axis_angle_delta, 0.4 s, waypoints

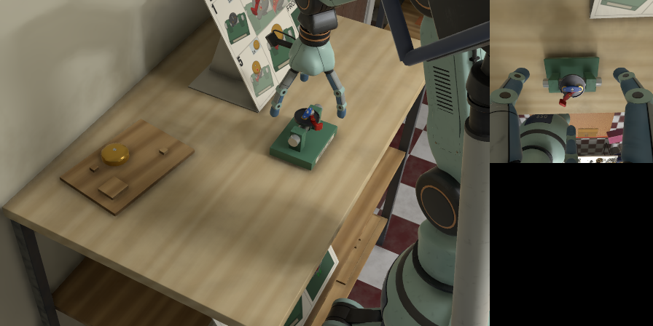R 309 -208 129, 0 0 -100, -59 -81 1, 140, tips 0 -78 148, 68 39 148, -68 39 147. Base. Camera 2 884 1031, 27 -67 -70, -92 -40 3

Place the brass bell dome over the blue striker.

position: 0.3 0.2 0.0; gripper: 13.2; thumb: 0.0 0.9 -0.1; index: -0.8 -0.5 -0.1; middle: 0.9 -0.5 -0.1
